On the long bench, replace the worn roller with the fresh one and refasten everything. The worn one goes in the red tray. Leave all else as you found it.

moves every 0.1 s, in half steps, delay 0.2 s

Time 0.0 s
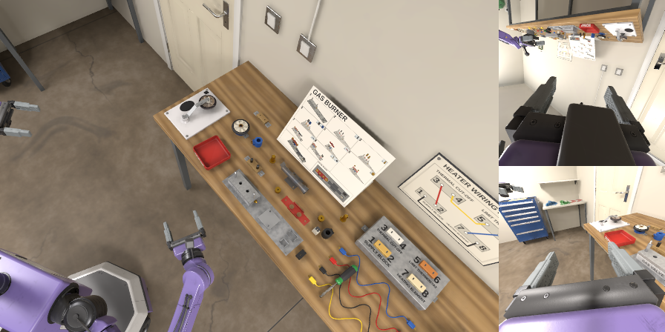C563 R459769329464520591592489539094e447784206 L329746406598519501499499600094e224763344

hold
R500498500 L500496500
R500490500e500490500 L500490500e500490500
R500480500e500480500 L500480500e500480500
R500468500e500466500 L500468500e500468500
R500460500e500460500 L500460498e500460500
R500450500e500454502 L500450498e500452500
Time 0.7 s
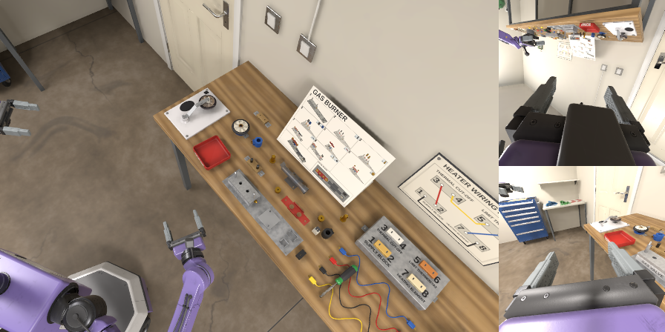C563 R459766329464520591592489539094e447781206 L329742406598519501499499600094e224760344

R500440500e502450502 L500442500e502446502
R500442498e502448502 L500442500e502446502
R500448500e500450500 L500448500e502450500
R500456500e500456500 L500456500e500458500
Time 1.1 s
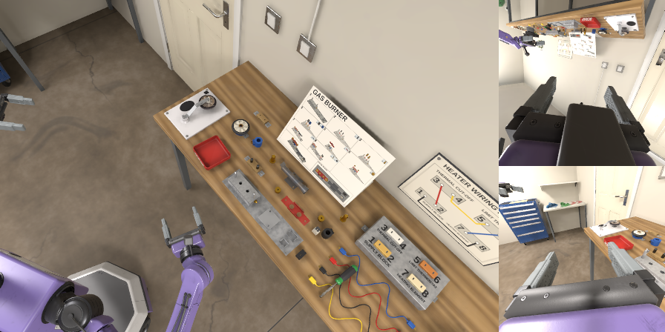C563 R459757329464520591592489539094e447771206 L329733406598519501499499600094e224750345

R500460500e500458500 L500460500e500460500
R500460500e500460500 L500460500e500460500
R500462500e500462500 L500462500e500460500
R500460500e500462500 L500460500e500460500
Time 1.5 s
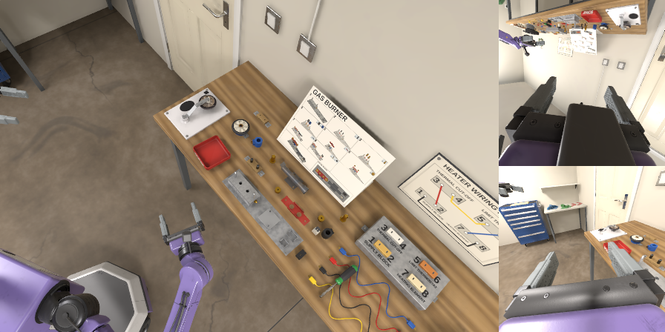C563 R459747329464520591592489539094e447763206 L329724406598519501499499600094e224742344

R500460500e500460500 L500460500e500460500
R500458500e500460500 L498458500e500460500
R500460500e500460500 L498462500e500460500
R500460500e500460500 L500460500e500460500
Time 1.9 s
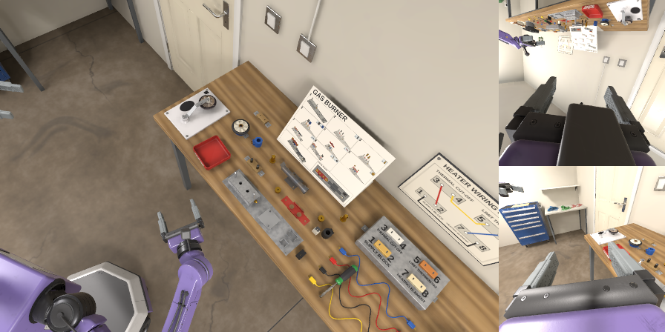C563 R459741329464520591592489539094e447756206 L329717406598519501499499600094e224734344

R500460500e500460500 L500460500e500460500
R500458500e500460500 L500458500e500460502
R500458498e498456498 L500458500e500458500
R498460500e498458498 L500460500e500458500
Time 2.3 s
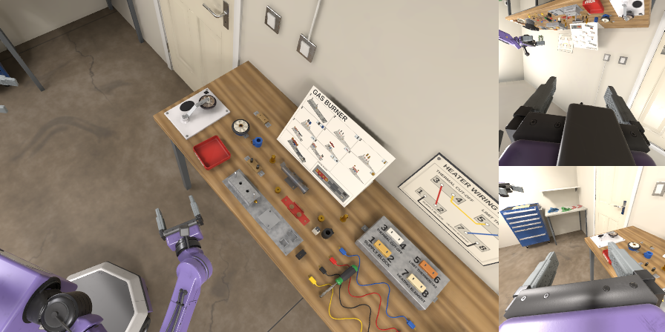C563 R459733329464520591592489539094e447748206 L329709406598519501499499600094e224727345

R498458500e500458500 L500458500e500458500
R500456500e500458500 L500456500e500458500
R500456500e500458500 L500456500e500456500
R500456500e500456500 L500456500e500456500
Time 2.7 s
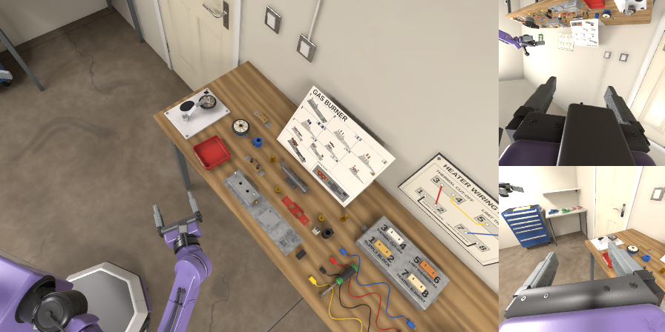C563 R459724329464520591592489539094e447740206 L329700406598519501499499600094e224719345

R500456500e500456500 L500458500e500456500
R500458500e500456500 L500458500e500458500
R500460500e500458500 L500458500e500458500
R500462500e498458498 L500460500e498460500
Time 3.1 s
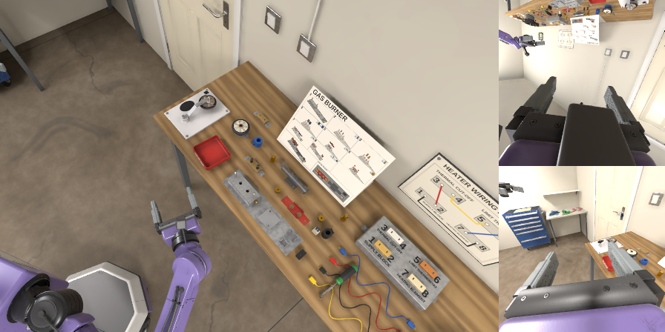C563 R459716329464520591592489539094e447731206 L329692406598519501499499600094e224710345

R500468500e497458496 L500468500e496460499
R500478500e497468496 L500478500e498470498
R500488498
hold
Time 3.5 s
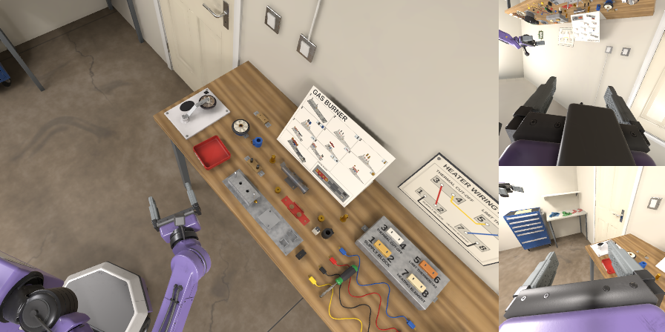C563 R459710329464520591592489539094e447724206 L329686406598519501499499600094e224703344

L500498500
hold
hold
hold
